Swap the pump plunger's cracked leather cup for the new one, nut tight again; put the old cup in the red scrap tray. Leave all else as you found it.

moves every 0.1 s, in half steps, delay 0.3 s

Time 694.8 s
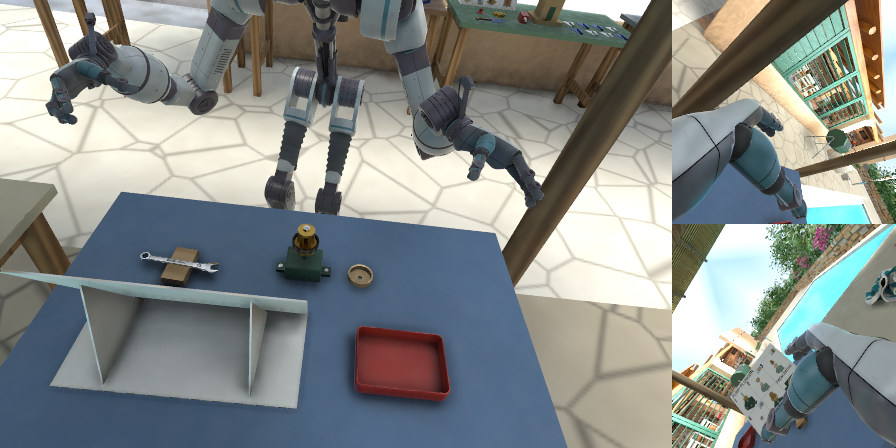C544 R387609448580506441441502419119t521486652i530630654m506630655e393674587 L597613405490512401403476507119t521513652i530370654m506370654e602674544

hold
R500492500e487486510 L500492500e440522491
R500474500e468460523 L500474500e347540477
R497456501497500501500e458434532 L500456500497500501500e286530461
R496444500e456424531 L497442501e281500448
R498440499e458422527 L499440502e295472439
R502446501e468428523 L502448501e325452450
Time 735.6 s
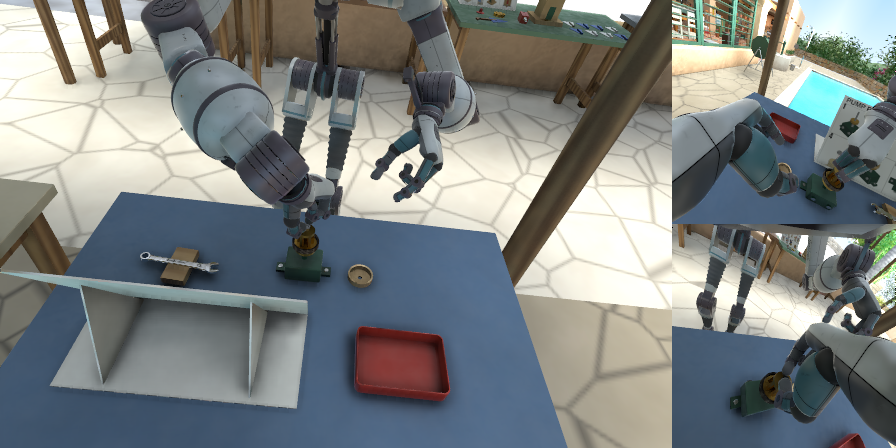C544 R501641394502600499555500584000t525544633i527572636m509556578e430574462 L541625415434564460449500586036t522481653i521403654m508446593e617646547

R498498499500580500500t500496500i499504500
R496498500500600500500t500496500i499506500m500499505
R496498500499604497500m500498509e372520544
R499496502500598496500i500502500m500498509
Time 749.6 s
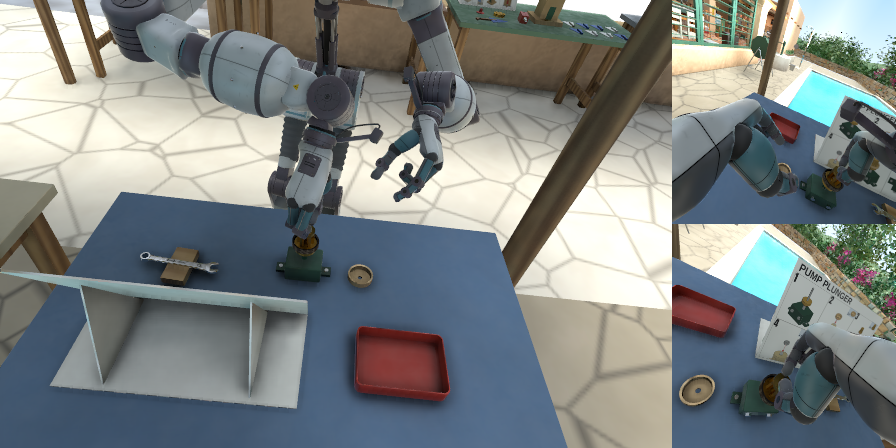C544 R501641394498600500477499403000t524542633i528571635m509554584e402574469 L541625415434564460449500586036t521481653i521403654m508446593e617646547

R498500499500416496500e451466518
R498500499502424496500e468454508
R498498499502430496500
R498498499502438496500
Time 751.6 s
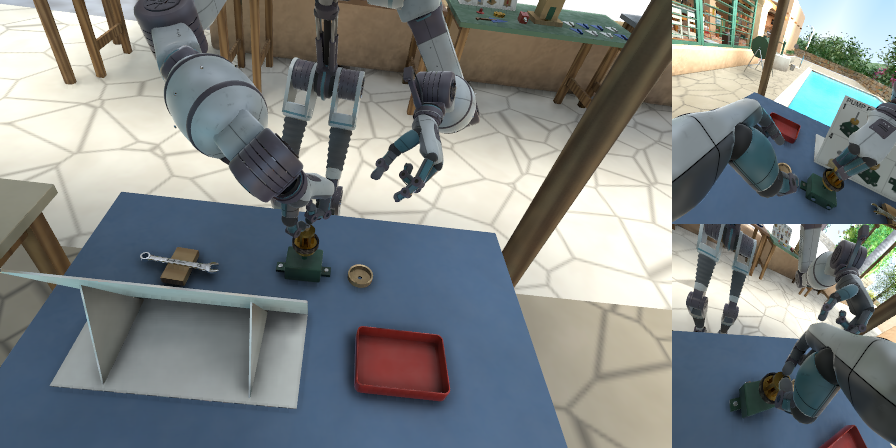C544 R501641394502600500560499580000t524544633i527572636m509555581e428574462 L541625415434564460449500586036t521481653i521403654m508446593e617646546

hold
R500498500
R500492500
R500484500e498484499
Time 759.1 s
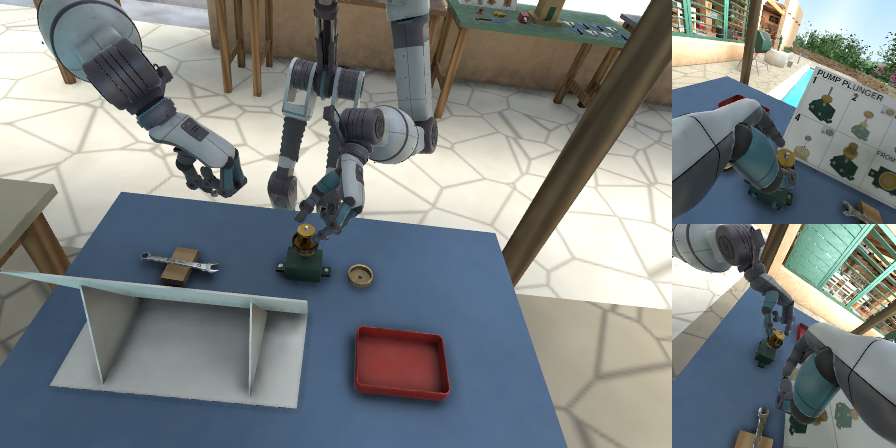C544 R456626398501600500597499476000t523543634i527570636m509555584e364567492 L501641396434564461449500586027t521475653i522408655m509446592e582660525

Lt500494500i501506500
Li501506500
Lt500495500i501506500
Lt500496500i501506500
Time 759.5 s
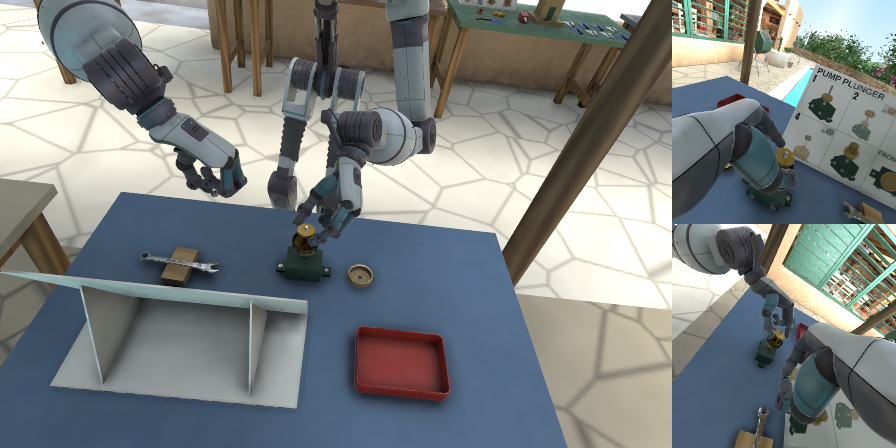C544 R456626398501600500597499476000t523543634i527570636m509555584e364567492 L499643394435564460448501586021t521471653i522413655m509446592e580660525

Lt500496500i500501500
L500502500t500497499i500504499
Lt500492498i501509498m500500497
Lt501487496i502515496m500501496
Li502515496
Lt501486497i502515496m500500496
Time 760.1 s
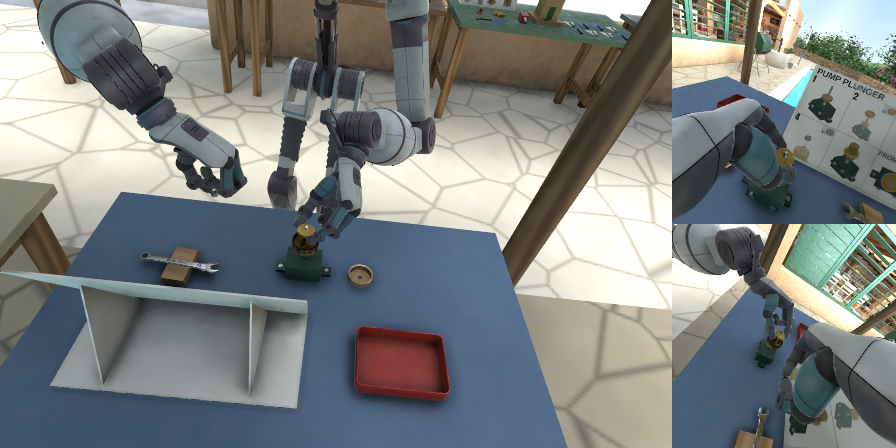C544 R456626398501600500597499476000t523543634i527570636m509555584e364567492 L500643394435564460448501586016t522467653i523416655m509446591e580660525

Lm500500496
Lm500500496
Lm500500496
hold
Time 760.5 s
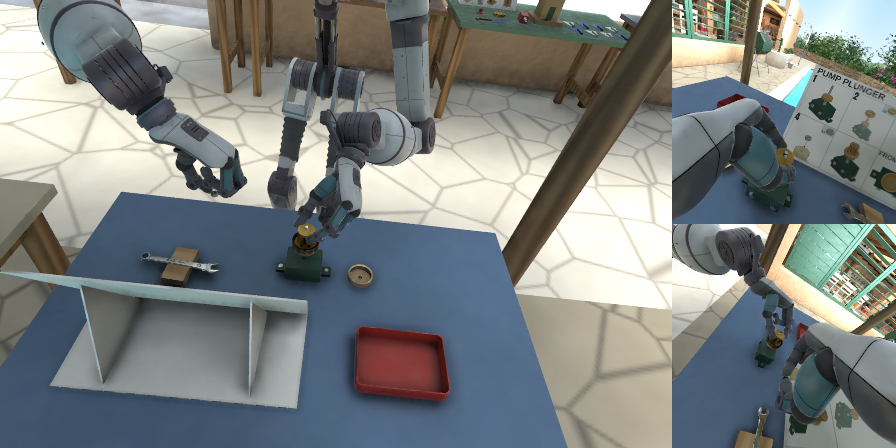C544 R456626398501600500597499476000t523543634i527570636m509555584e364567492 L500643394435564460448501586015t522467653i523417655m509446586e580660525

L500490500m500500496
L500472500
L500452500m500499497
L502442501502502501500e504488467
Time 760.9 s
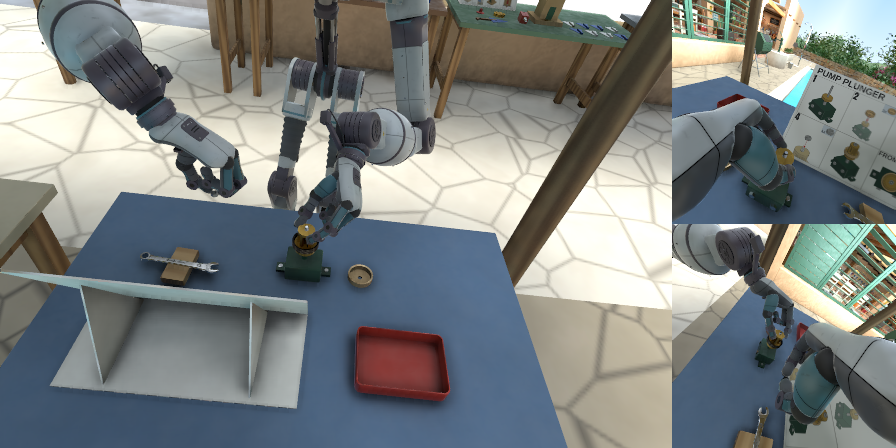C544 R456626398501600500597499476000t523543634i527570636m509555584e364567492 L500643394435564460448500586015t522467653i523417655m509446582e580660525

L503440503e509486465
L507440505e507488468
L521462522e519494497
L542488544e542500538
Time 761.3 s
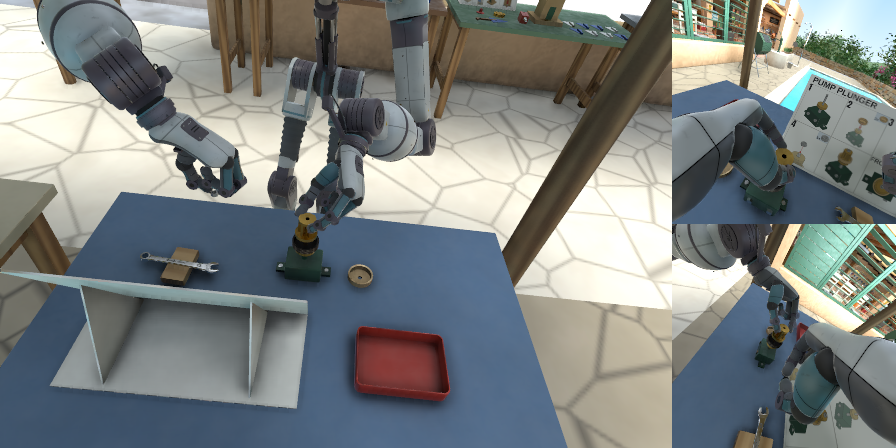C544 R456626398501600499597499476000t523543634i527570636m509555584e364567492 L500632394434564461449500586016t521467653i523417655m509445580e580658519

L561512566e563500575
L571522577e574496596
R501498503499500502500 L570534574e572492606
L562558564
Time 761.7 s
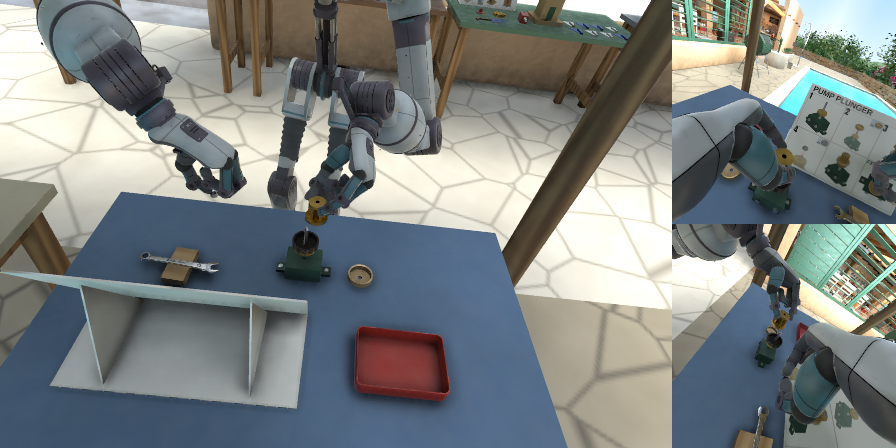C544 R456626398501600500597499476000t523543634i527570636m509555584e364567492 L508629402434565461449500586016t521467653i523417655m509445580e588657525

L544580545
L523598523
L508604508e501500564
L502598501
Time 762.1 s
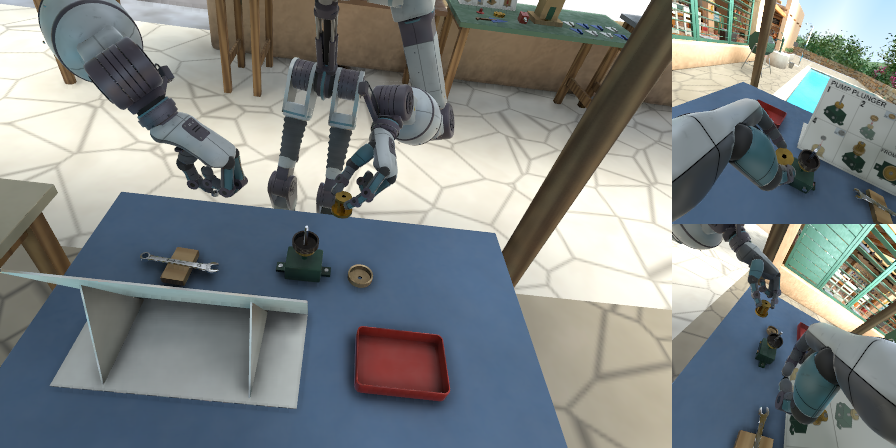C544 R456626398501600499597499476000t523543634i527570636m509555584e364567492 L520639416434564461449500586015t521467653i523417655m509445580e600656547

L502576501
L502552501
L499534502t501493499i501507499
L500524500t501500500i500501500
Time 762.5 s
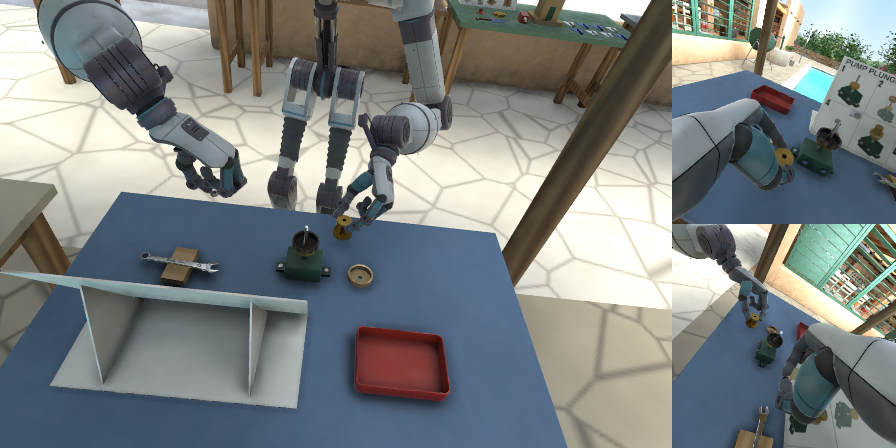C544 R456626398501600499597499476000t523543634i527570636m509555584e364567492 L522660417434564461449500586015t521467653i523417655m509445580e599656558

L500516500t500501500i500499500
hold
Lt500501500i500499500
hold
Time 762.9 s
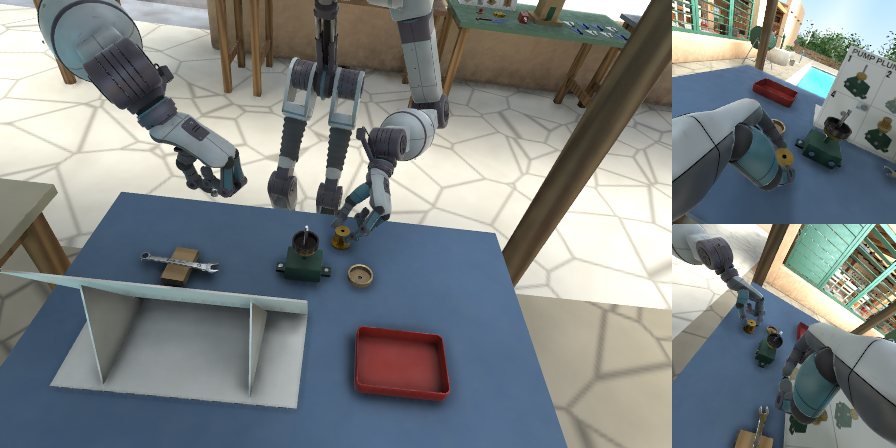C544 R456626398500600499597499476000t523543634i527570636m509555584e364567492 L521665417434564461449500586018t521469653i523416655m509445580e598657560

Lt500505500i499495500m500500501
Lt500508500i499491500m500501506
Lt501509500i499490500m500500507
Lt500506500i499495500m500500508
Lm500500507
L500498500m500500506
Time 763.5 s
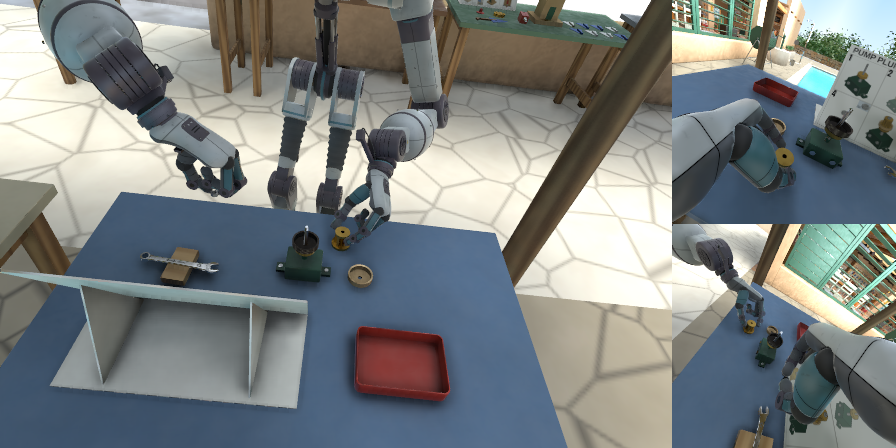C544 R456626398500600499597499476000t523543634i527570636m509555584e364567492 L522665417434564461449500586027t521475653i522409655m509446583e598657560

L507486505
L514470508
L518452508t500503500i500497500e530486491
L514442504t500507500i500493500
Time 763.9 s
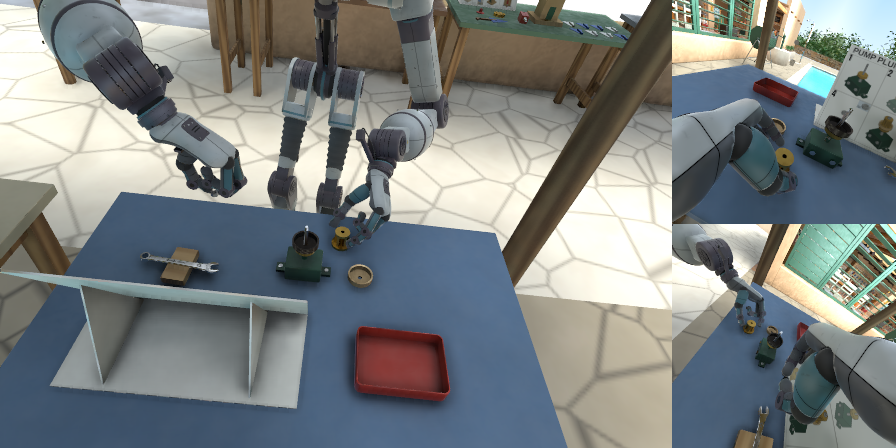C544 R456626398500600499597499476000t523543634i527570636m509555584e364567492 L522665417434564461449500586033t521479653i521405655m509446592e598656560

L493438482t500509500i500491500
L471440457
L453436438
L446440433e459512393
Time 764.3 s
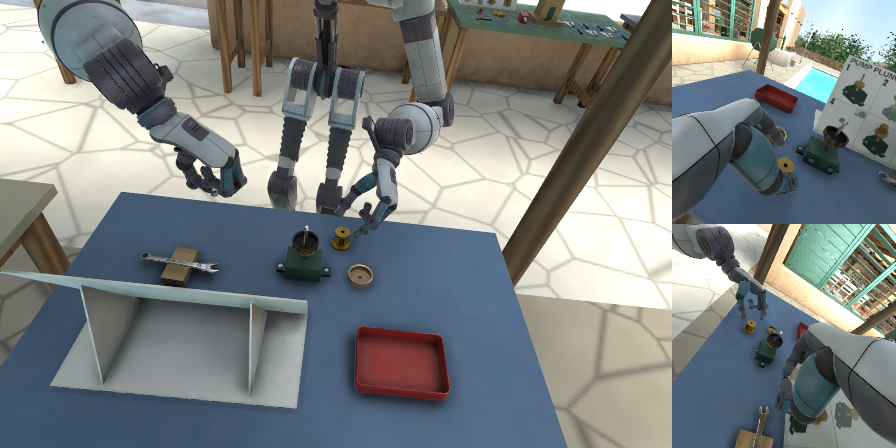C544 R456626398500600499597499476000t523543634i527570636m509555584e364567492 L525655418434564461449500586039t521483653i521401655m509445592e602655556

L445456437
L445482446
L449514458
R500498500 L453534467t500497500
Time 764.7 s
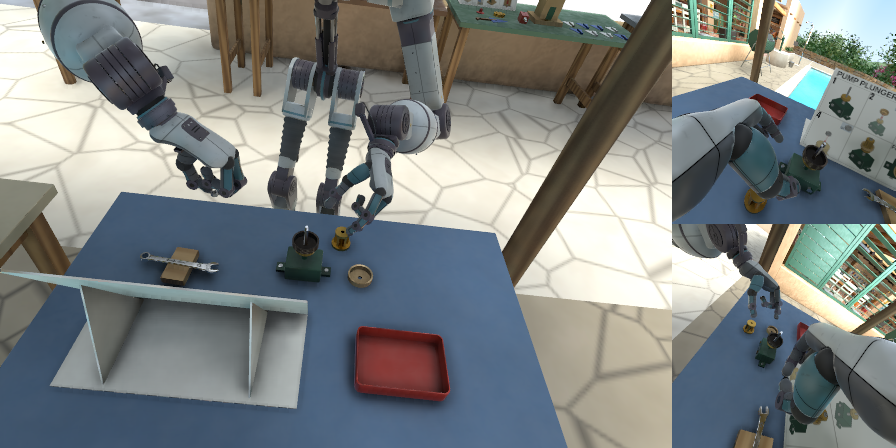C544 R456626398500600499597499476000t523543634i527570636m509555584e364566492 L515642405434564461449500586047t521488653i521396655m509445592e593658535

L462540477i500503500
L472534484t500494500i500502500
L480526487t500499500i500499500
L485518489i500501500e491502496
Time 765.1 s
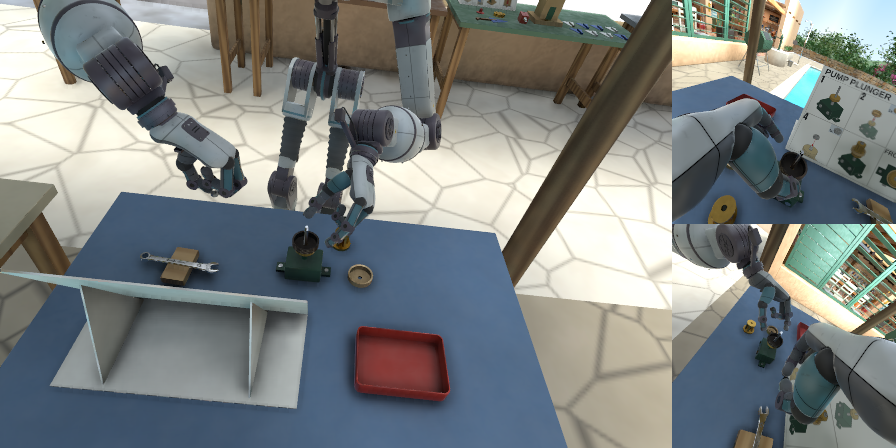C544 R456626398500600499597499476000t523543634i527570636m509555584e364567492 L503646396434565462449500586045t521486653i521397655m509445592e583660529

Lt500498500i500503500
L496502498t500501500i500500499
Lt500499500i500500499
Lt501495500i501504500m500500499
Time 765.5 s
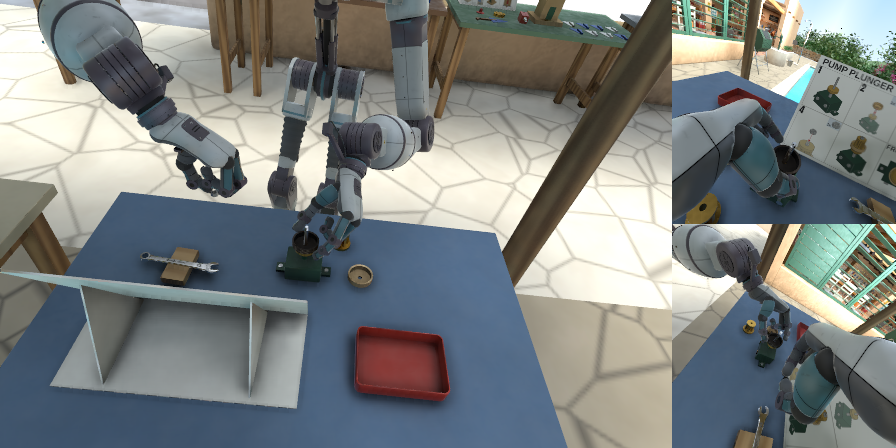C544 R456626398500600499597499476000t523543634i527570636m509555584e364566492 L500651394434564461449500586042t521484653i521399655m509445592e581661528

Lt500498500i500504500m500500501
Lt500496500i500505501
Lt500496500i500505500
Li500505500
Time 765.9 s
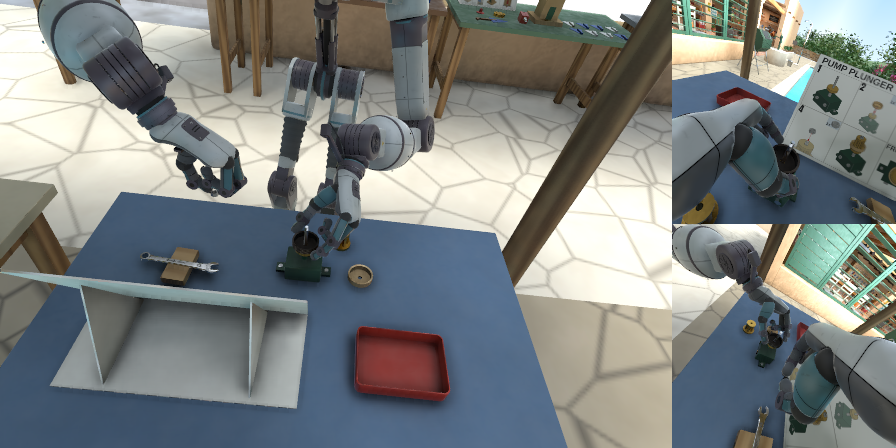C544 R456626398500600499597499476000t523543634i527570636m509555584e364567492 L500650394434564461449500586037t521481653i522402655m509445592e580661528

Lt500496500i500506500
Lt500499500i500503500m500500499
Lt501495499i501506499m500500497
Lt501492499i501508499m500501496
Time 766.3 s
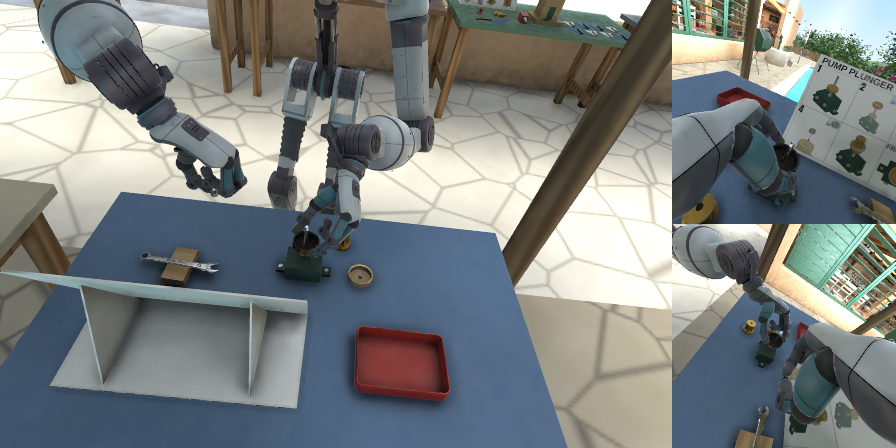C544 R456626398500600499597499476000t523543634i527570636m509555584e364567492 L500650394434564461449500586033t521479654i521406655m509446593e580661528

Li501507499m500501496
Lt500490499i501508499m500500496
Lm500500496
Lt500491499m500500496
Lm500500496
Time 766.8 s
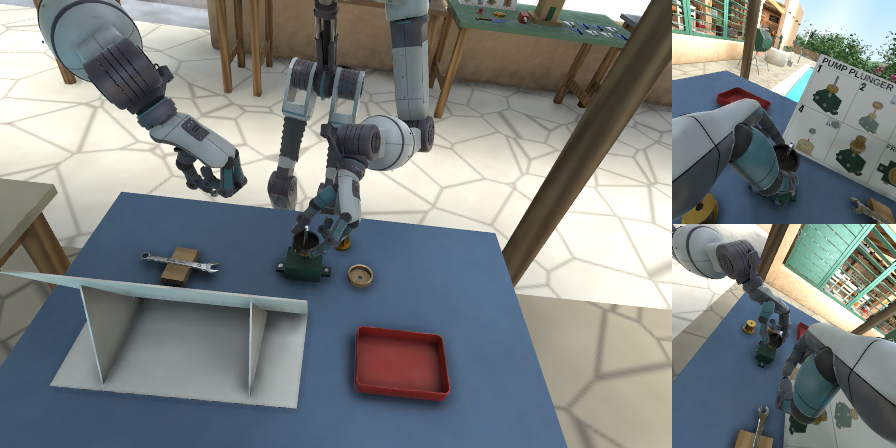C544 R456626398500600499597499476000t523543634i527570636m509555584e364567492 L500650394434564461449500586032t522479653i522407655m509446589e580661528

hold
L500492500m500500496
L500474500
L500456500
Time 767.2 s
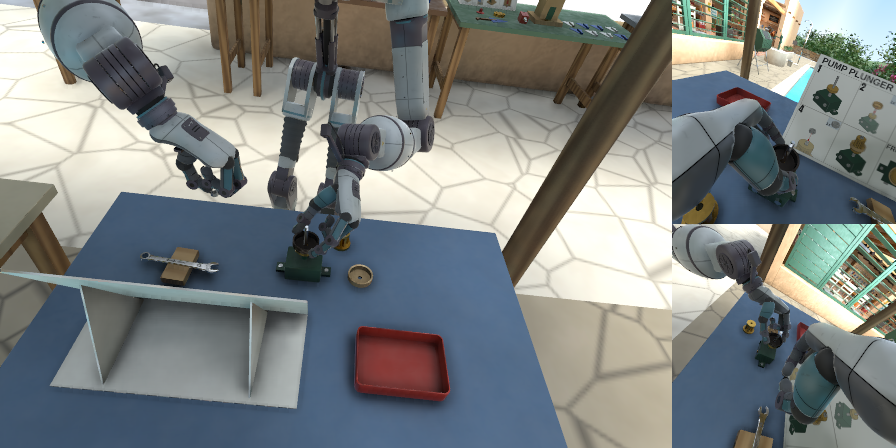C544 R456626398500600499597499476000t523543634i527570636m509555584e364567492 L500650394434564461449500586032t521478653i522407655m509446584e580661528

L500446500m500499498
L500442500
L500440500e502492466
L510448487500496500500e502490461
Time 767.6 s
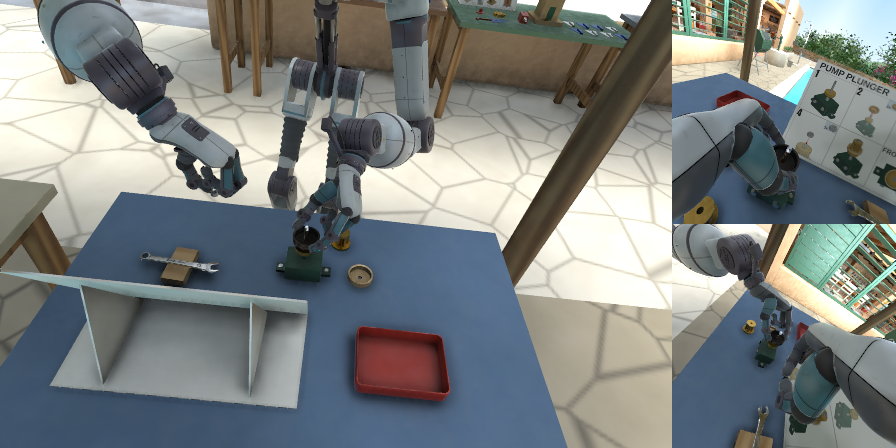C544 R456626398500600499597499476000t523543634i527570636m509555584e364566492 L500644394434564461449500586031t521478653i522407655m509446581e580660525

L529468464501490498500
L547486442503486499500
L561498426503480499500
L568504418501478498500
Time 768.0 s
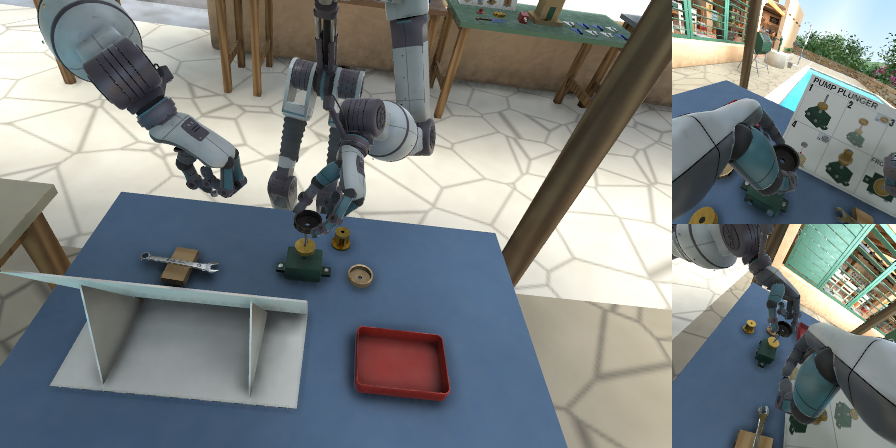C544 R456626398500600499597499476000t523543634i527570636m509555584e364567492 L502633391436565459446500584032t521478653i522407655m509445579e579658518

L570508415502476496500e491486457
L568514414502476496500e491486457
L568520414501476498500e485486459
L566532420501476498500e482490466
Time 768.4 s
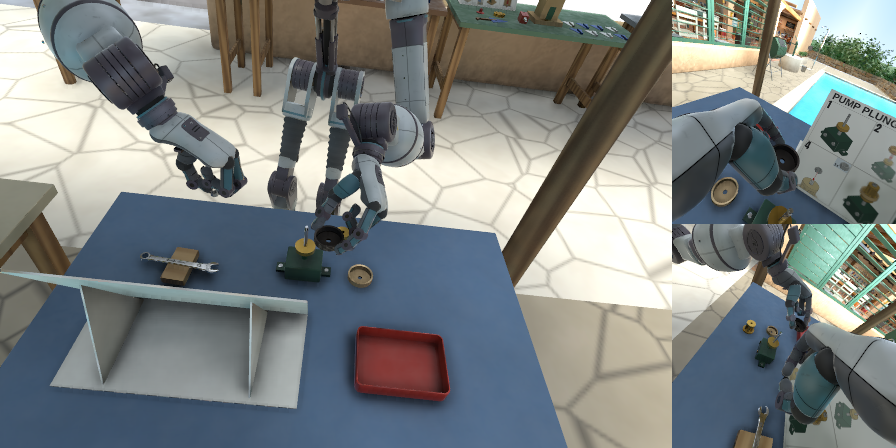C544 R456626398500600499597499476000t523543634i527570636m509555584e364567492 L516633374443566452435499576032t521478653i522407655m509445579e577656510

L565540421502476496500e481490468
L562546422502476496500e479488467
L560552423501478498500e478488466
L559554425501478498500e478488466
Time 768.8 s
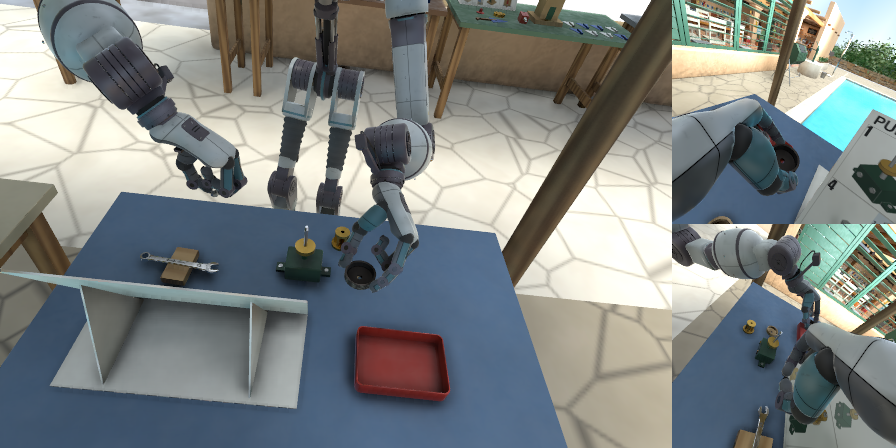C544 R456626398500600499597499476000t523543634i527570636m509555584e364567492 L528638359451567445425499566032t521478653i522407655m509445579e574653501

L557556429501478498500e478486464
L551546437501480498500
L538534453499486497500
L523522473499492497500
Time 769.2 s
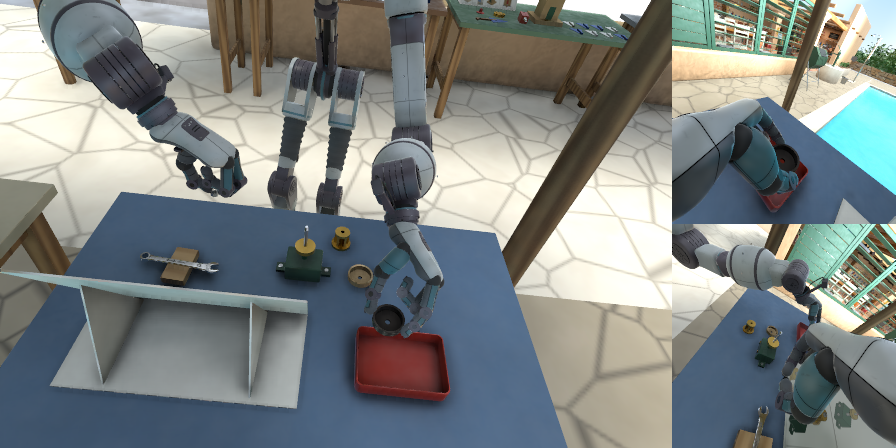C544 R456626398500600499597499476000t523543634i527570636m509555584e364567492 L541649343460569439416499554032t521478653i522407655m509445579e570650494

L509510489
hold
L497500501500498500500
hold
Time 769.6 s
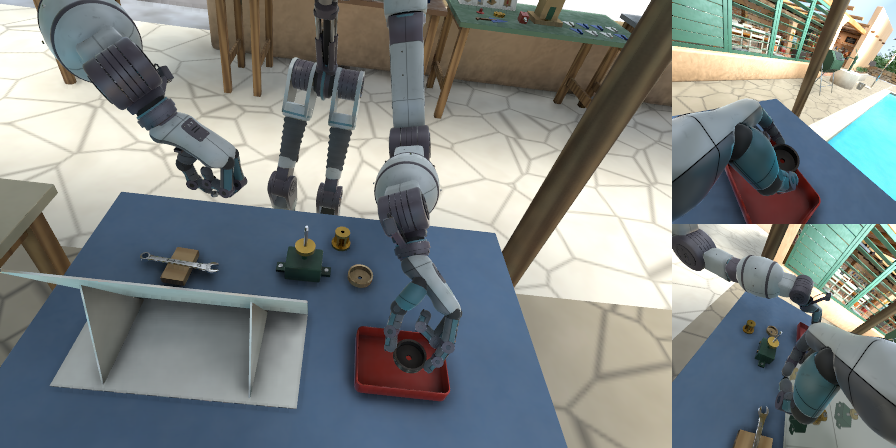C544 R456626398500600499597499476000t523543634i527570636m509555584e364567492 L549655334466569436412499547032t521478653i522407655m509445579e568648490

hold
L496514509
L492530518
L493550517
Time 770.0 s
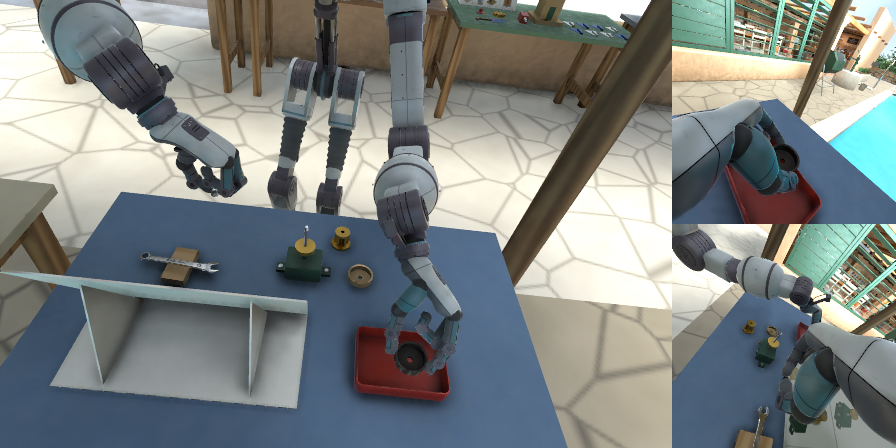C544 R456626398500600499597499476000t523543634i527570636m509555584e364567492 L548655334467569436411499546032t521478653i522407655m509445579e568648490

L495556507
L498550499e500506509
L500538500t501493499i501506499m500499499
L502526501t500498500i500502500m500499500
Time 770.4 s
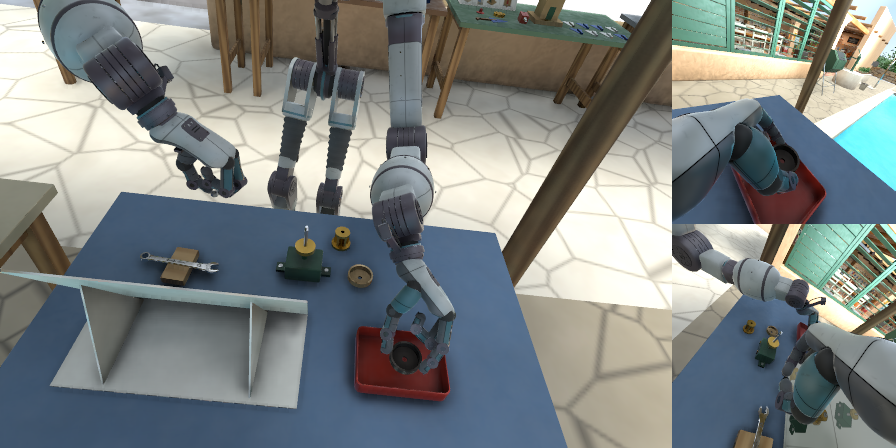C544 R456626398500600499597499476000t523543634i527570636m509555584e364567492 L547664336467569436411499546032t521478653i522407655m509445579e566651494

L502520501t500501500i500499500m500501500
L500512500m500501501
Lt500501500i500499500
Lt500501500
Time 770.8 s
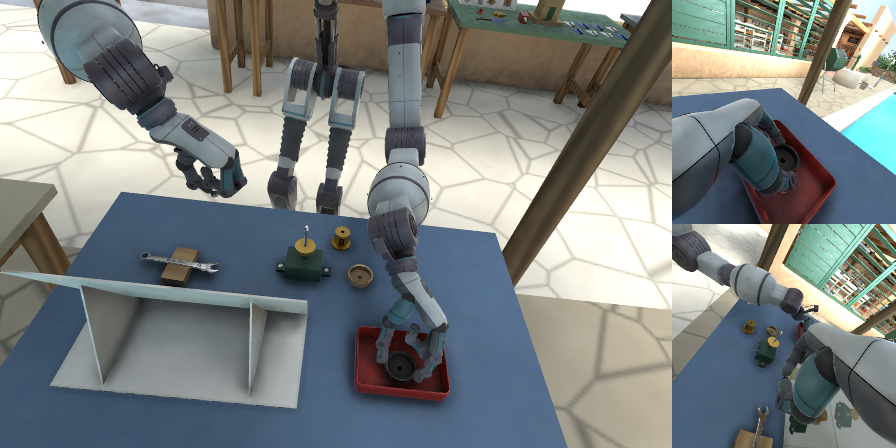C544 R456626398500600499597499476000t523543634i527570636m509555584e364567492 L547670336467569436411499546034t521479653i521406655m509444579e566652495

Lt500503500i500497500
Lt500504500i500496500
Lt500505500i500497500
L500496500i500499500
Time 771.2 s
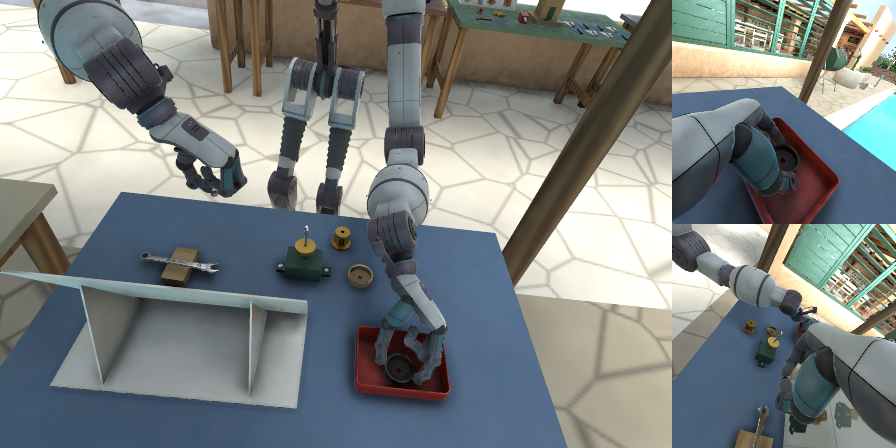C544 R456626398500600499597499476000t523543634i527570636m509555584e364567492 L547671336467569436411499546035t521480653i521404655m509445580e566652495

L500480500t500501500
L500460500t500499500m500500504
L500440504t500498500m500500507
L500434511500504500500t500501500i500498500m500501509e519492495
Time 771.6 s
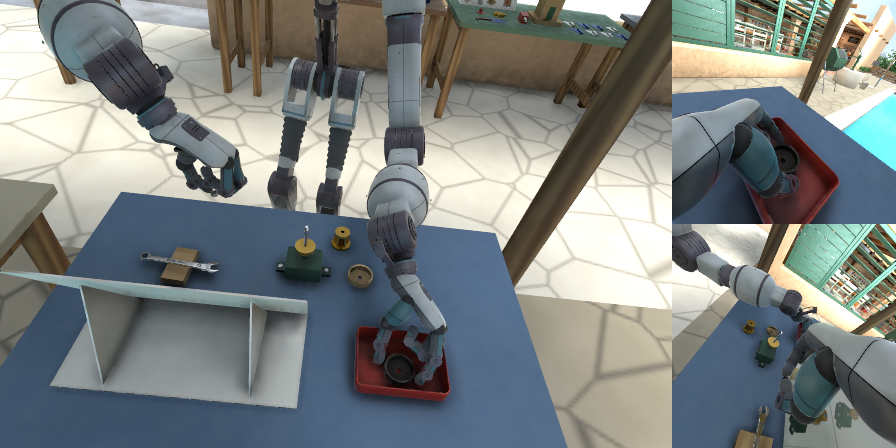C544 R456626398500600499597499476000t523543634i527570636m509555584e364567492 L547670336467569436411499546041t521485653i521401655m509445580e566652495

L498446534500516500500t500505500i500494500m500500508
L497468562499526502500t500507500i500493500m500500506
Rt501503498m500500501 L495490583499534502500
L492496588497538503500m500500502e598508575
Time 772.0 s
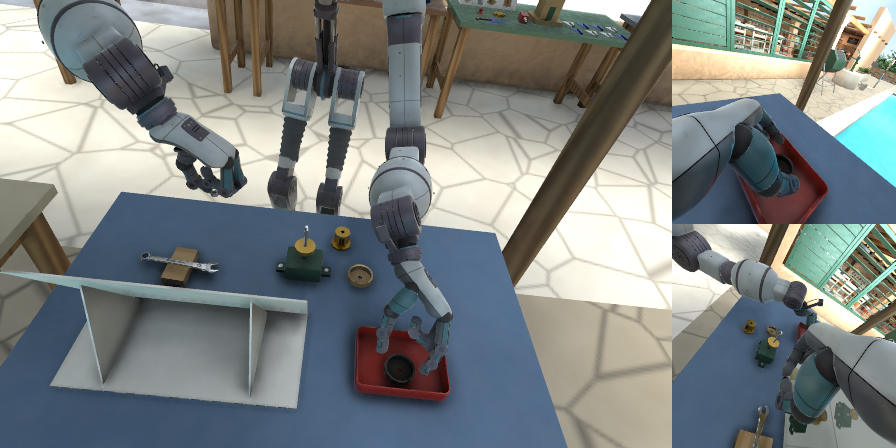C544 R456626398501600499597499476000t523543634i527570636m509555584e364566492 L547658338465569437412500548040t521484653i521400655m509446588e570651495

L491500590497540503500e609496576
L492502593498540504500e610486574
L492500593498540504500e609476569
L490502592498540504500e611464566
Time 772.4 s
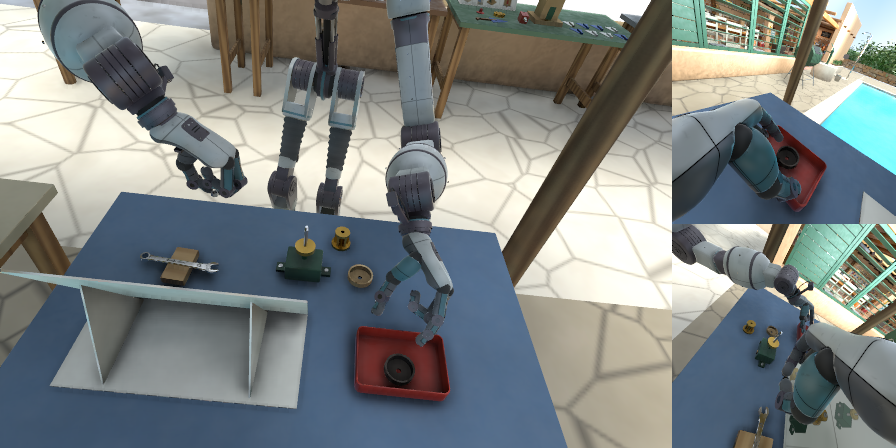C544 R456626398501600499597499476000t524543633i527570636m509555585e364567492 L545655355451568445425500567050t521490653i521394655m509446592e588653510

L491504592499542506500e613454560
L492504588499540506500e610444552
L493518582500538504500
L493528571498532504500
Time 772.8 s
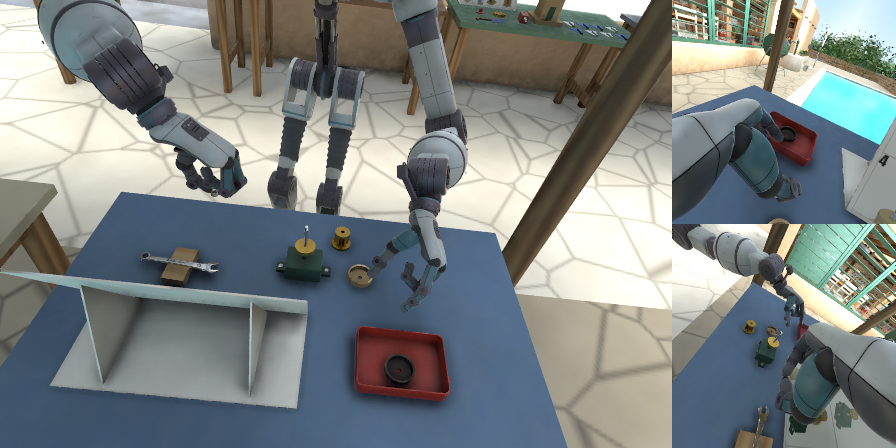C544 R456626398501600499597499476000t524543633i527570636m509555585e364566492 L542655377435566462449500586050t521490653i521394655m509446592e610647524

L496538544498520504500
L499540517
L499528502502504501500
hold
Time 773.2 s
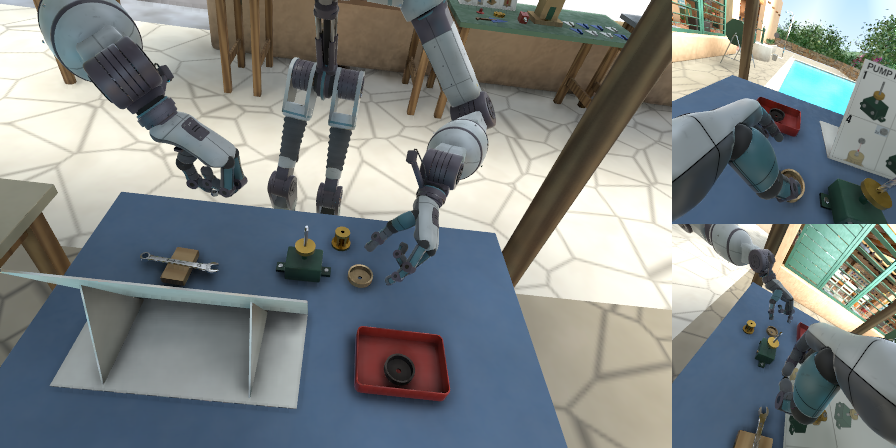C544 R456626398501600499597499476000t524543633i527570636m509555585e364567492 L541660392428565475468501595050t521490653i521394655m509446592e625638532

hold
L502500501
hold
hold
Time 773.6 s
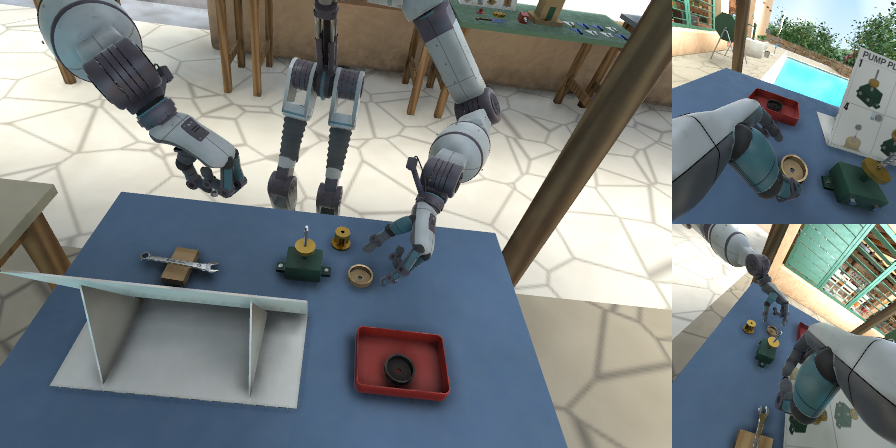C544 R456626398500600499597499476000t524543633i527570636m509555585e364567492 L540664392427565477469500595050t521490653i521394655m509446592e626637532

L498502499
L496506498
L494508499
L494510499
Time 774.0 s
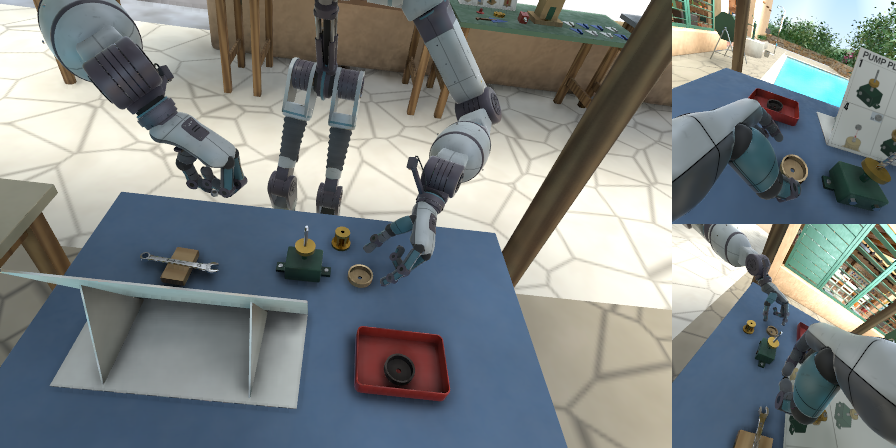C544 R456626398500600499597499476000t524543633i527570636m509555585e364567492 L541664392427565477469500595050t521490653i521394655m509446592e626637532

L492510499500498500500
L492510499
L493510501t500498500i500502500
L494508499t500497500
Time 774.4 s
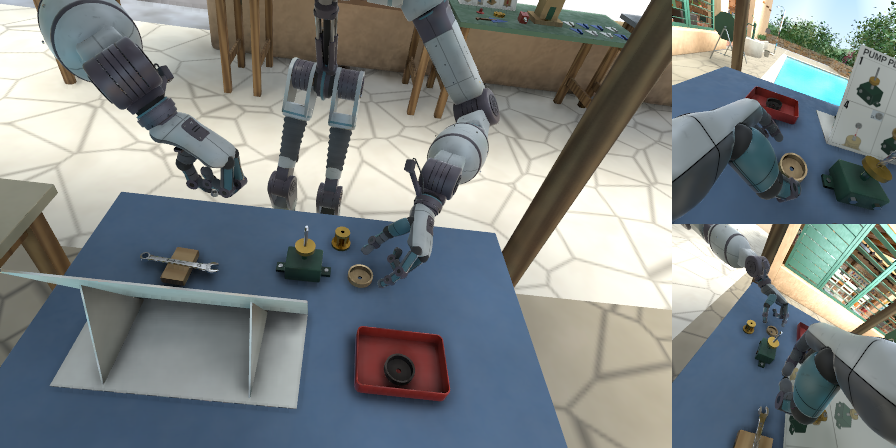C544 R456626398500600499597499476000t524543633i527570636m509555585e364567492 L539666392427564477469500595050t521490653i521394655m509446592e624639532

L492510499t500499500i500501500
L492510499
L491510500t500496500i500504500m500500499
L492508499t500499500i500501500m500500501
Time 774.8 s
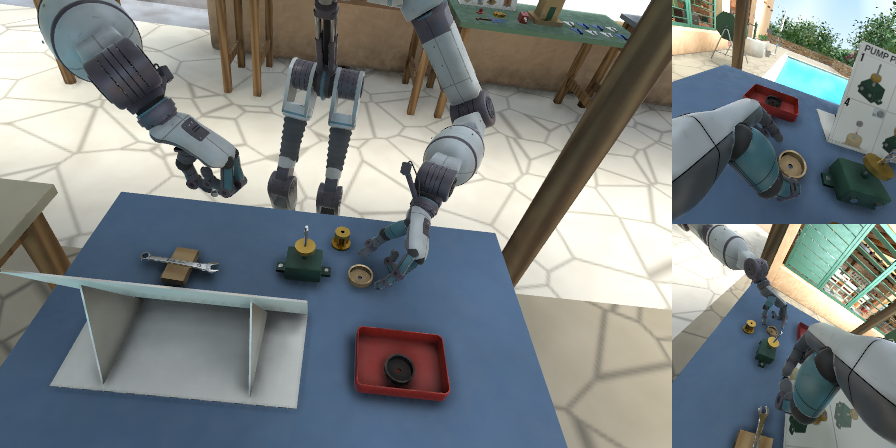C544 R456626398500600499597499476000t524543633i527570636m509555585e364567492 L537668392427564476469500595047t521489653i521396655m509446592e622640532

L492508499t500497500i500503500m499500500
L493508497t500501500i500499500
L493508497
L491508496t500501500
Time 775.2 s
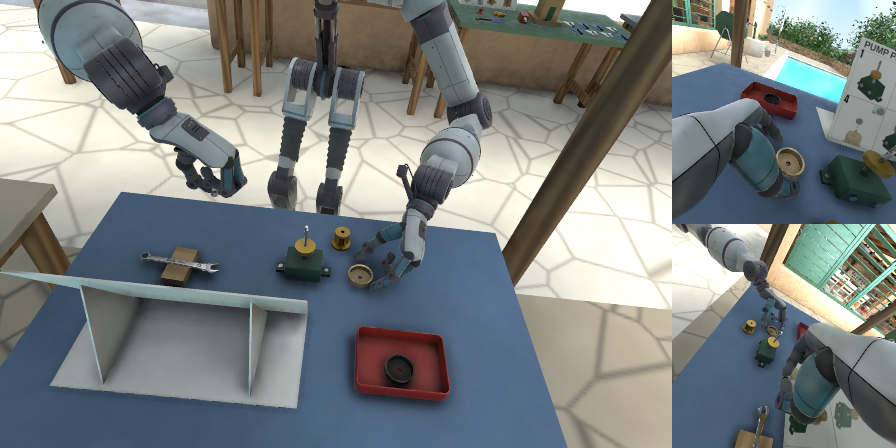C544 R456626398500600499597499476000t524543633i527570636m509555585e364567492 L536670392427565476469500595044t521487653i521398655m508446593e620642532

L490508498
L490506498
L493506497
L494506498
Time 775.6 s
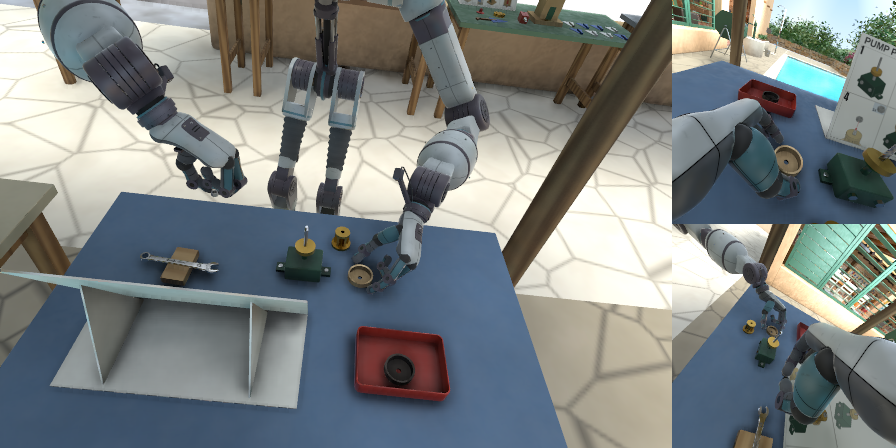C544 R456626398500600499597499476000t524543633i527570636m509555585e364567492 L534671391427565476469500595045t521487653i521397655m508446593e618643531

hold
hold
Lt499498500i500502500
hold
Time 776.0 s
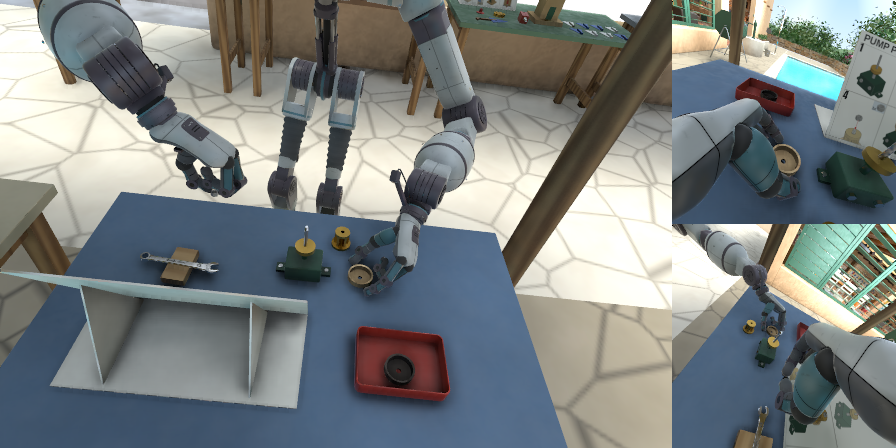C544 R456626398500600499597499476000t524543633i527570636m509555585e364567492 L533672391427564476469500595045t522487653i522398655m508446593e617644531

L500500500t499494500i500506500m501500498
Lt500491499i501508499m501500496
Lt500491499i501508499
Lt500492499i501506499m500500496
Lt499493500i500507500m500500496
Lm500500496
Lt500493500i500507500m500500496
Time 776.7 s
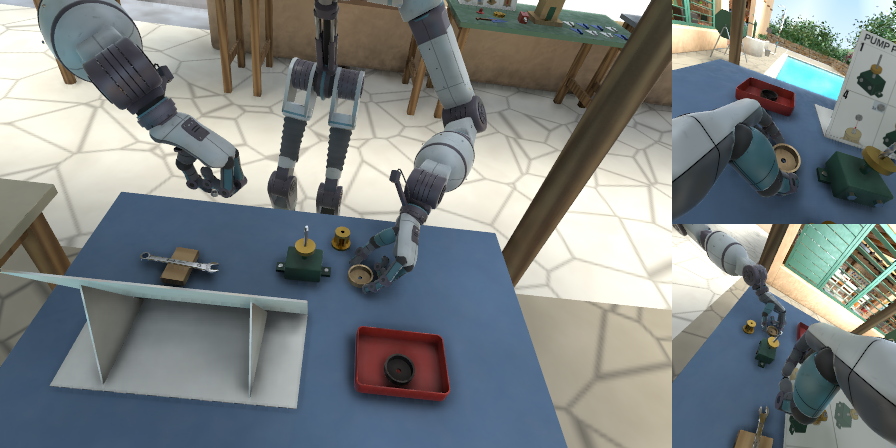C544 R456626398500600499597499476000t524543633i527570636m509555585e364567492 L533672391427565476469499595034t522479653i522405654m509446589e617644531

Lt500495500i500504500m500500496
Lt500493499i501507499m500500496
Lm500500497
Lt500491499i501509499m500499497
